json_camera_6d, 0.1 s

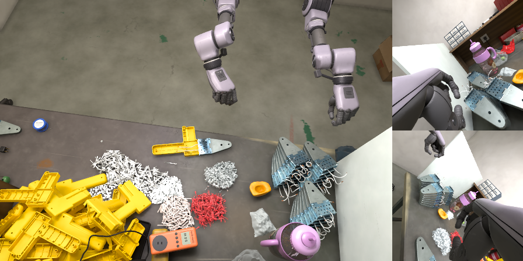R 100 -104 1045, -5 73 69, 61 57 -55, 7, tips 16 31 108, 22 62 110, 5 44 74, -11 40 66, -27 37 60. L 499 -32 1019, -1 73 68, -8 -68 73, 4, tips 16 -33 109, 22 -60 110, 5 -44 75, -11 -40 66, -27 -38 59. Base. Camera 1132, 3 -42 -91
{"right": {"position": [0.100, -0.104, 1.045], "rotation": [0.788, -0.391, 0.476, 0.613, 0.566, -0.551], "gripper": 0.007, "thumb": [0.016, 0.031, 0.108], "index": [0.022, 0.062, 0.110], "middle": [0.005, 0.044, 0.074], "ring": [-0.011, 0.040, 0.066], "little": [-0.027, 0.037, 0.060]}, "left": {"position": [0.499, -0.032, 1.019], "rotation": [-0.997, 0.046, -0.061, -0.076, -0.677, 0.732], "gripper": 0.004, "thumb": [0.016, -0.033, 0.109], "index": [0.022, -0.060, 0.110], "middle": [0.005, -0.044, 0.075], "ring": [-0.011, -0.040, 0.066], "little": [-0.027, -0.038, 0.059]}, "base": [0.000, 0.000, 0.000]}

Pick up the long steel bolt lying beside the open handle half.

{"right": {"position": [0.099, -0.104, 1.045], "rotation": [0.789, -0.390, 0.476, 0.613, 0.567, -0.551], "gripper": 0.007, "thumb": [0.016, 0.031, 0.108], "index": [0.022, 0.063, 0.110], "middle": [0.005, 0.044, 0.075], "ring": [-0.011, 0.040, 0.066], "little": [-0.027, 0.037, 0.060]}, "left": {"position": [0.498, -0.032, 1.020], "rotation": [-0.997, 0.047, -0.061, -0.077, -0.677, 0.732], "gripper": 0.004, "thumb": [0.015, -0.033, 0.109], "index": [0.022, -0.060, 0.110], "middle": [0.005, -0.044, 0.075], "ring": [-0.011, -0.040, 0.066], "little": [-0.027, -0.038, 0.060]}, "base": [0.003, -0.009, -0.002]}
